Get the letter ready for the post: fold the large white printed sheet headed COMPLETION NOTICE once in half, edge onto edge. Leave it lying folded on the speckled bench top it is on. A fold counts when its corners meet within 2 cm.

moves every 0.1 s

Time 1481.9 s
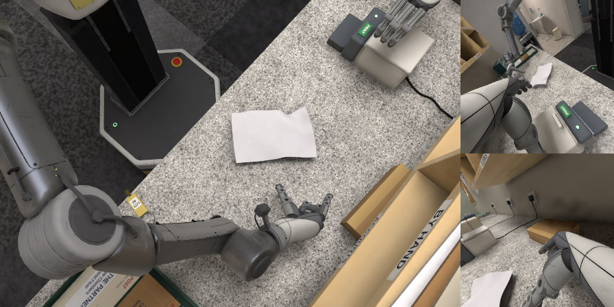C577 R536713280515565575597504477070t509492634i516609635m507548580r489543571e439622255 L588685379501600500567500574104t506537616i525362616m507362617r489361612e560601458

R477470492 L485491506
R470471492 L485490506
R462471492 L484490507
R455472492 L484490507
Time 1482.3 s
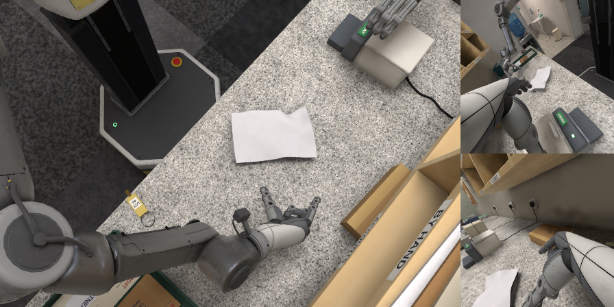C577 R524701277515565574597504477070t509492634i516609635m507548580r489543571e426610249 L582681381500600500568500574104t506537616i525362616m507362617r489361612e558598463

R454475493 L485491507
R469484496 L491494505
hold
L500500500
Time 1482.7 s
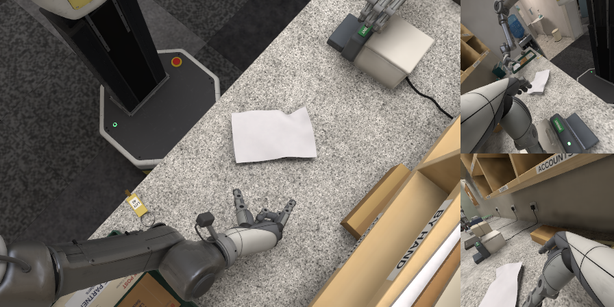C577 R511694275515565575597504477070t509492634i516609635m507548580r489543571e415603245 L578679383501600500567500574104t506537616i525362616m507362617r489361612e556596466

R501501500
hold
hold
R496498500
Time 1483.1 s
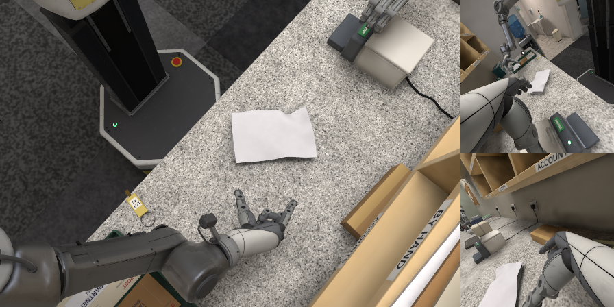C577 R512694274514565575597504478070t509492634i516609635m507548580r489543571e415603246 L579679383500600500568500574104t506537616i525362616m507362617r489361612e556596466

L497498501
R498499500
hold
hold
